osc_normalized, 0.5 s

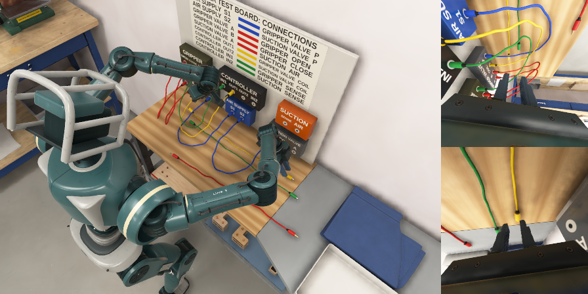R 576 -356 51, 8 -49 -87, 99 16 0, 24. L 530 75 227, 13 49 -86, -96 27 0, 24. Base. Camera -83 -589 1105, 44 39 -81, 65 -76 -1

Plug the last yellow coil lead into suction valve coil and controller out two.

[0.062, -0.057, -0.198, 0.000, 0.000, 0.000, 0.57, 0.000, 0.000, 0.000, 0.000, 0.000, 0.000, 0.57, 0.000, 0.000, 0.000]
